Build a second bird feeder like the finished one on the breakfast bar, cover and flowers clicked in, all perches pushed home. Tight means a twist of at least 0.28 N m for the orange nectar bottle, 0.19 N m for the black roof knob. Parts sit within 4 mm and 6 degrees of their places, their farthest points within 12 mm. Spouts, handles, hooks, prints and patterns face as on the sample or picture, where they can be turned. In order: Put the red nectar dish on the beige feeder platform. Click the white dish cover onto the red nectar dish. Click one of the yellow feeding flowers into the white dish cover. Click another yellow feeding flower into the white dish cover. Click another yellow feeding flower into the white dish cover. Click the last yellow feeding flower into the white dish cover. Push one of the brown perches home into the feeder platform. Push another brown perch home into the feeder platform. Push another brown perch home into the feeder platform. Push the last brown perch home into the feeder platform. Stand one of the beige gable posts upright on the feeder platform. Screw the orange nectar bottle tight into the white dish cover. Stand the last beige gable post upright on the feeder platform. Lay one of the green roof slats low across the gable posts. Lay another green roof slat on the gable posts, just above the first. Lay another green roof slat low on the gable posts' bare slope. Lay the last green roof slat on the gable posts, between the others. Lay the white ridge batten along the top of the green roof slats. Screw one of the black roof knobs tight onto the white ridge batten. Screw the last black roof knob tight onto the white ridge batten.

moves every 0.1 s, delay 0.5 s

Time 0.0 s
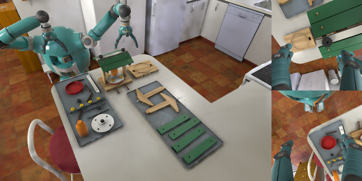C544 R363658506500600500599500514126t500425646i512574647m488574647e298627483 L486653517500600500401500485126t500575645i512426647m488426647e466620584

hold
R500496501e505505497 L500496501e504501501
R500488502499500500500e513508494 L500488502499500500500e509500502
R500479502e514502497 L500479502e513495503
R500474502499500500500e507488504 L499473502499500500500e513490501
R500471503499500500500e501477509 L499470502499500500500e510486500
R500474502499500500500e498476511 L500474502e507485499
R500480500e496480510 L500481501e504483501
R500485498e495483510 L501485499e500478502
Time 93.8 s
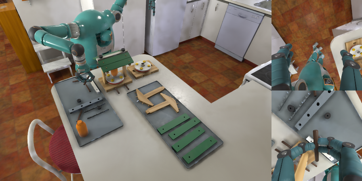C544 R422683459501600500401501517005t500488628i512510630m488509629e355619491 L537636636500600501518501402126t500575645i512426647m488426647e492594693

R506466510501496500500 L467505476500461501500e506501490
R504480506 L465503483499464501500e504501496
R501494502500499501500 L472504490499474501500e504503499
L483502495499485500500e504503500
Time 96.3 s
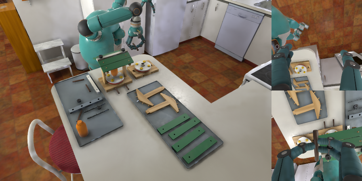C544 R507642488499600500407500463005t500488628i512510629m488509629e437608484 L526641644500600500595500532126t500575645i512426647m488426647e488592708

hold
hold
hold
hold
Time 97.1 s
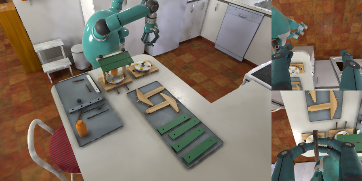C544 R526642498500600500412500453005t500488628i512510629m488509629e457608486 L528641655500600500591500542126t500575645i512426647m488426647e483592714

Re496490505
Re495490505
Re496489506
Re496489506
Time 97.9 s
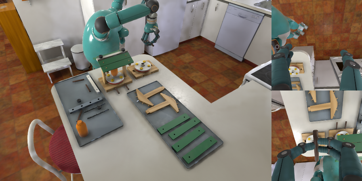C544 R526642498500600501412500452005t500488628i512510629m488509629e456605488 L528641656500600500591500542126t500575645i512426647m488426647e483592715

Re499497502
hold
hold
hold
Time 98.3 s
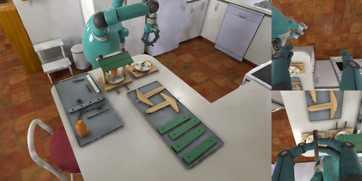C544 R526642498500600500412500452005t500488628i512510629m488509629e454600490 L528641655500600500591500542126t500575645i512426647m488426647e483592715

L501501501
L503503505500497500500
L507507513500493499500
Rt500515491m500485492 L512512522500488498500e495506512
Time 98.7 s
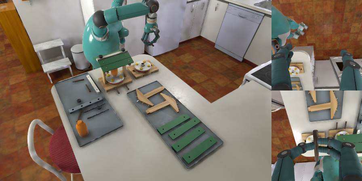C544 R526642498500600501412500452005t500488628i512510629m488509629e454598491 L528641655500600500591500542126t500575645i512426647m488426647e483592715

L516518531500484498500e494508515
L517524537500481498500e493511518
L516530541500480499500e493515521
L514535543500479499500e494518522
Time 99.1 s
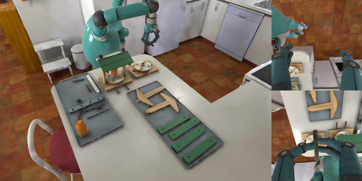C544 R526642498500600501412500452005t500488628i512510629m488509629e454598491 L529642657500600500589500545126t500575645i512426647m488426647e483592715

L510538542500479500500e494519522
L506540539500480500500e495519520
L503540534500482501500e496519518
L501538528500485502500e497519516
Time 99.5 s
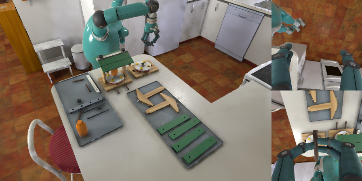C544 R526642498500600501412500452005t500487628i512509629m488509630e454598491 L536651671503600500576498565126t500575645i512426647m488426647e481596721

L499532521500488502500e499516512
L498525514500491501500e499513509
L498516508500495500500e498507506
L498509504500498501500e500504503
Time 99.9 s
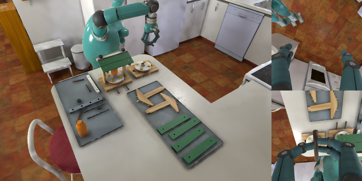C544 R526642498500600500412500452005t500487628i512509629m488509630e454598491 L540667688503600500552498585126t500575645i512426647m488426647e478604731

L500502501500499500500
R500501499
hold
hold
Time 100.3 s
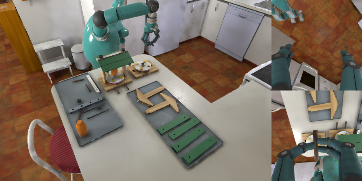C544 R526642498500600500412500452005t500487628i512509629m488509630e454599491 L540680697500600500538500593126t500575645i512426647m488426647e477611737

hold
L500500500
L501501500498499500500
L503502501497498499500
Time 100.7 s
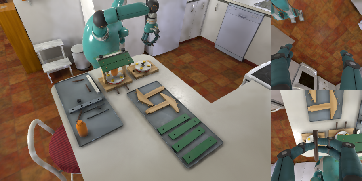C544 R526642498500600500412500452005t500487628i512509629m488509630e454598491 L540681697500600500536500593126t500575645i512426647m488426647e477613737

L504503501495497499500
L505504499494497499500
L506506498493496499500
L507507496492496499500e503525511
L509508493490496499500e505531512
L510510490489496500500e509533510
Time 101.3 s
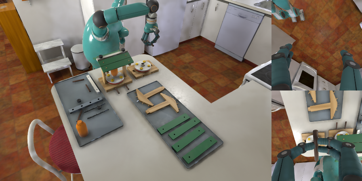C544 R526642498500600500412500452005t500487628i512509629m488509630e454598491 L540682697501600498535502594126t500575645i512426647m488426647e477614739

L511512485489497500500e511534508
L513513479488498501500e516537505
L514513473488499502500e521538502
L514514466488501502500e524540497
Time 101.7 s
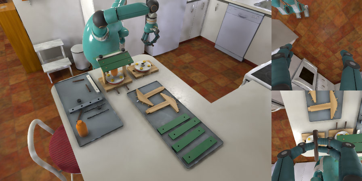C544 R526642498500600501412500452005t500487628i512509629m488509630e454599491 L543684696503599487530511595126t500575645i512426647m488426647e477623743

L514512458488502502500e529539491
L513510451488504503500e535537484
Rt500516490i500486491m500485490 L511512444489506504500e539535478
L509507436491508503500e542531471
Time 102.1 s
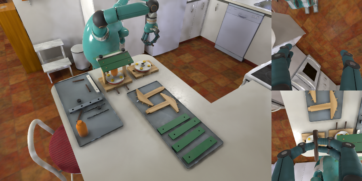C544 R526641498500600500412500452005t500487628i512509629m488509630e454598491 L547689690503596471525528593126t500575645i512426647m488426647e482638746

L505502430493509503500e544525464
L499500425494511503500e545519457
L494498422496512503500e545513452
L489495421498513502500e543506446
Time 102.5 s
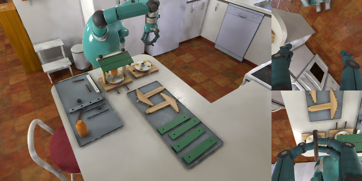C544 R526641498500600500412500452005t500487628i512509629m488509630e454598491 L553694672498589454527545585126t500575645i512426647m488426647e495654742

L482494422500514501500e539500442
L475491424502515499500e534492439
L469493428504515498500e529487436
L466494433506515496500e523483436
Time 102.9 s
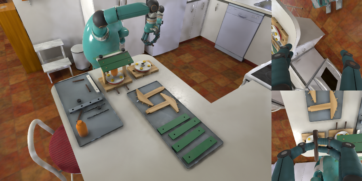C544 R526642498500600500412500452005t500487628i512509629m488509630e454598491 L555696643486583446535555576126t500575645i512426647m488426647e514666727

L463496439507514495500e517479436
L461498446508513493500e511477437
L460499453509513492500e505475440
L461502459509512491500e500475443
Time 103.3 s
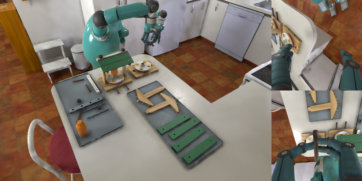C544 R526642498500600500412500452005t500487628i512509629m488509630e454598491 L548693609473583450549556567126t500575645i512426647m488426647e531666702

L464505465509510490500e495475447
L466507472509509490500e491477452
L470507477508509490500e489478457
L474508482507508490500e487481462
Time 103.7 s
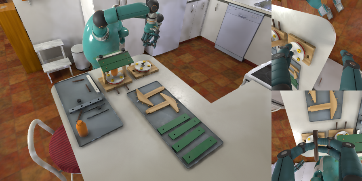C544 R526642498500600500412500452005t500487628i512509629m488509630e454598491 L532692583471589466566545560126t500575645i512426647m488426647e539657674

L478508486507506491500e487484467
L481507489506505491500e487485472
L485508492505505492500e488489477
L489505494503504494500e489490482
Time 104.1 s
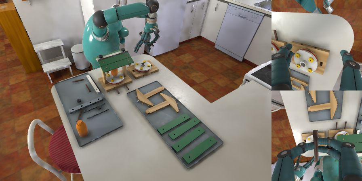C544 R526642498500600500412500452005t500487628i512509629m488509630e454598491 L517694568480596483580526553126t500575645i512426647m488426647e537646651

L492504496503502496500
L494503498502501497500
L498502499
hold
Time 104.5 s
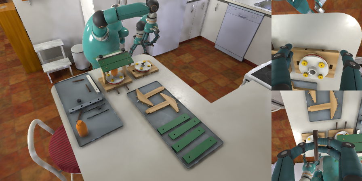C544 R526642498500600500412500452005t500487628i512509629m488509630e454599491 L507697561492600495588509547126t500575645i512426647m488426647e531639636

hold
hold
R500507500e500506496 L499506501
R500518501e501513491 L498515502500501500500
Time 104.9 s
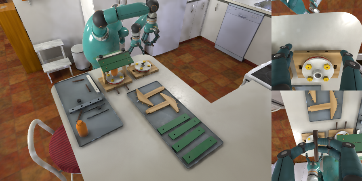C544 R526642498500600500412500452005t500487628i512509629m488509630e454598491 L503699559500600500590500543126t500575645i512426647m488426647e528636630

R500537500e500524484 L498528500
R500552500e498528482 L500534497
R500564499e497525485 L501529496
R500567500 L501517496
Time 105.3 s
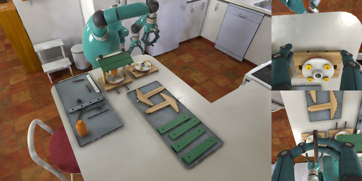C544 R526642498500600500412500452005t500487628i512509629m488509630e454598491 L503699559500600500590500543126t500575645i512426647m488426647e528636629

R499568501500499500500 L501508498
R499567501
R500568501501499499500
R500566501e512520494
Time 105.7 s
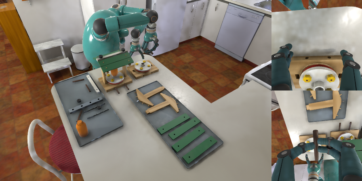C544 R526660498500600500412500452005t500487628i512509629m488509630e454607486 L503712559500600500590500543126t500575645i512426647m488426647e528642629

R499562501
R498555502
R498538503
R498523503
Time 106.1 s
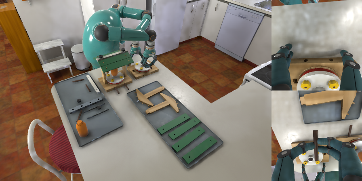C544 R526689498499600500412499452005t500487628i512509629m488509630e455615482 L503715558500600500590500543126t500575645i512426647m488426647e527645627

R499509502
hold
hold
hold
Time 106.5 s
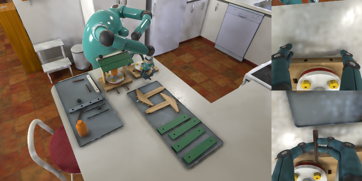C544 R526714499500600500413500451005t500487628i512509629m488509630e461622480 L503714558500600500590500543126t500575645i512426647m488426647e527645627

R500500499500499500500 L502500499
R500501499 L504501497
R500502500500498501500 L506501494
R499502501 L507501493
R498501503 L507501495
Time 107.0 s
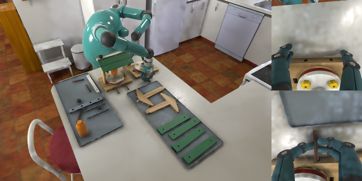C544 R525718499500600500413500451005t500487628i512509629m488509630e463624480 L503714558500600500590500543126t500575645i512426647m488426647e527645627

R497500505 L505501497
R497500505
R497500505 L500500499
R498500504
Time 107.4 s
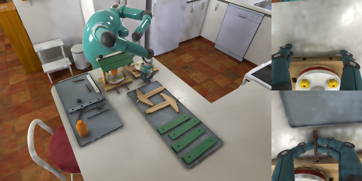C544 R525719499500600500413500450005t500487628i512509629m488509630e463624481 L505715557500600500590500543126t500575645i512426647m488426647e527645627

R499500503
R499500503
hold
hold
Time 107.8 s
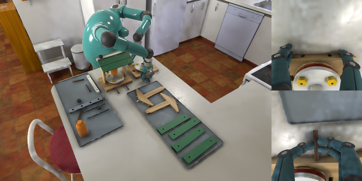C544 R524719501499600500414499449005t500487628i512509629m488509630e463624480 L507715555500600500590500543126t500575645i512426647m488426647e527645626

R500500501
R501500499
R501501498
R502501497 Lt500499500
R501501498
R499501500
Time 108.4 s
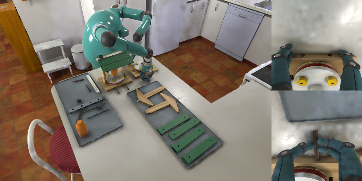C544 R524719501499600500414499449005t500487628i512509629m488509630e463624480 L507715556500600500591500542126t500576645i512426647m488426647e527645626

R498501502
R498501503 Lt500500501
R497500504
R497500505
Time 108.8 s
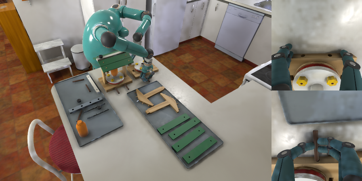C544 R525719500499600500414500449005t500487628i512509629m488509630e463624480 L507715555500600500590500543126t500575645i512426647m488426647e527645626

R497500505
R498500505 Lt500499500
hold
Rt500516491i500486492m500485489
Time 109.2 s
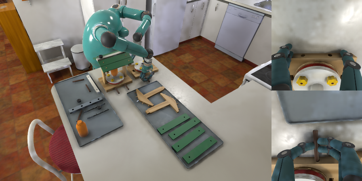C544 R524719501499600500414500449005t500487628i512509629m488509630e463624480 L507715555500600500591500543126t500575646i512426647m488426647e527645626

hold
hold
R499500502 Lt500499500
R500500501
R501500498
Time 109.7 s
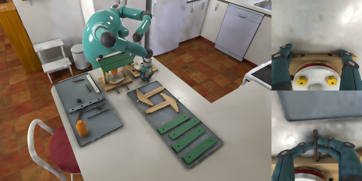C544 R523719502500600500414500450005t500487628i512509629m488509630e463624480 L506715556500600501591500542126t500575646i512426647m488426647e527645626

R502500496
hold
R499500500
R498500502 Lt500501500
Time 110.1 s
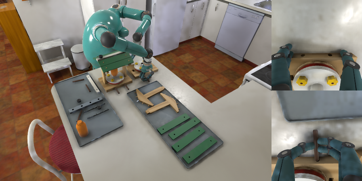C544 R523719502499600500414500449005t500487629i512509630m488509630e463624480 L506715556500600501591500542126t500575646i512426647m488426647e527645626

R498500503
R498500504
R497500504
R498499504
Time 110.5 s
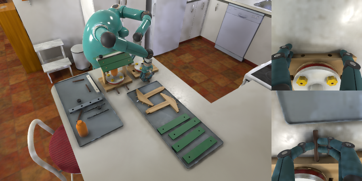C544 R524719501499600500414499449005t500487629i512509630m488509630e463624480 L507715555500600500591500542126t500574646i512426647m488426647e527645626

R499500503
R499500502
hold
hold
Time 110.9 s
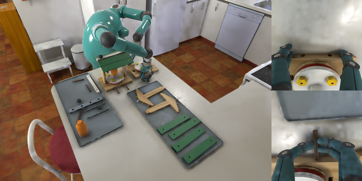C544 R523719502499600500414499449005t500487629i512509630m488509630e462624480 L507715555500600500591500543126t500575646i512426647m488426647e527645626

hold
R499500503
R497500506
R495500510
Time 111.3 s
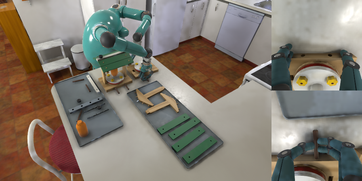C544 R522719503499600500414499449005t500487629i512509630m488509630e462624480 L507715555500600500591500542126t500575646i512426647m488426647e527645626

R493499513
R492499514e500497501
R492500514e501494502
R493500513e502497502 Lt500500499
R494500513t500517487m500486491
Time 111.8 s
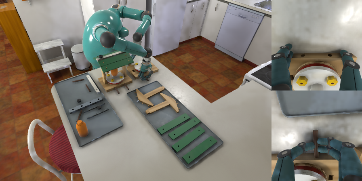C544 R522719504499600500414499449005t500487629i512509630m488509630e462624480 L507715555500600500591500542126t500575646i512426647m488426647e527645626

R495500511
Lm500499500
R497500507
R498500505
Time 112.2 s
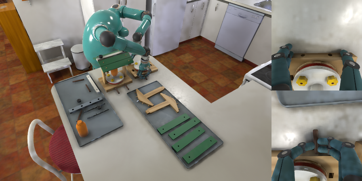C544 R519719508500600499414500450005t500487629i512509630m488509630e462623480 L506715557499600501591500542126t500575646i512426647m488426647e527645626

R501500501
R502501498 Lt500501500
R502501498 Lm500499499
R502500499 Lt500501501
R501500500
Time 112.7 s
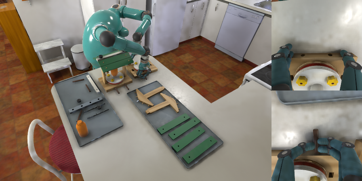C544 R519719508500600500413500450004t500488629i512510630m488509630e461623480 L506715557499600501591501541126t500575645i512426647m488426647e527646627

hold
hold
Rt500509495i500493496m500492496 L500494501499500500500
Rt500501500i500499500m500499500 L500488504499501500500
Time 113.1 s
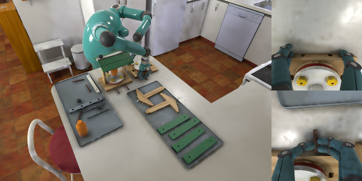C544 R520719507499600500414500450004t500488629i512510630m488509630e462623480 L507715556499600500591500542126t500575645i512426647m488426647e527646626

Rt500498500i500501500m500501500 L503481510500507500500t500500499
R500500500t500497500i500502500m500503500 L507478515501515500500
Rt500497499i500503499m500504499 L517481518500525500500
R500499500t500492501i500508500m500509500 L526487520500534500500m500500501
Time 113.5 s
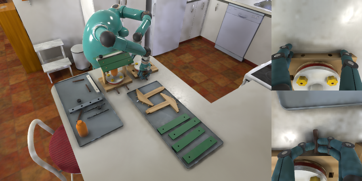C544 R520719506499600500414500450004t500488629i512510630m488509630e462623480 L507715556500600500591500542126t500576646i512426647m488426646e527645626

R500494499t500492500i500509500m500509500 L532490522500539500500
R500487496t500495500 L533490521500541500500
R499480484500501500500 L534491521500542500500m500501500
R497476470500502500500 L534491521500542500500
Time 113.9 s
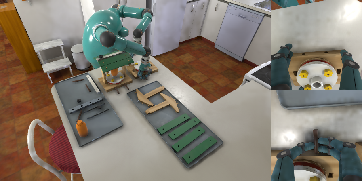C544 R520719507499600500414500449009t500485629i512511631m488511630e462623480 L508708559500600500595500532126t500575646i512426647m488426646e529641630

R496477454500503500500 L534491521500542499500
R494480442500504500500 L534491521500542499500
R494482437500504500500 L534491521500542499500
R494482436499504500500 L534491522500542500500
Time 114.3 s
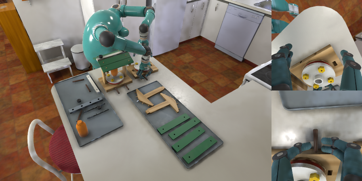C544 R520716506499600500414499449025t500478629i512520631m488519630e460623480 L521703568500600500598500478126t500575645i512426647m488425647e534640641

R494483438499504500500 L534491521500542500500
R494485442499505500500e496500500 L534491521500543499500
R496490457e502497501 L534491521500543499500
R498494475499501500500 L534491522500542499500
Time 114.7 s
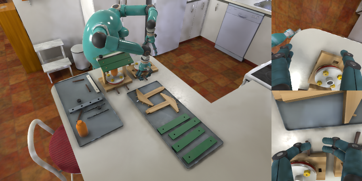C544 R518707488500600500412500453026t500478629i512521631m488521630e449624477 L535699577500600500567500425126t500575645i512426647m488426647e537640652

R499498490 L533492521500541499500
R500501497 L531494519500537500500
L522496513500527500500
L513498508500517499500
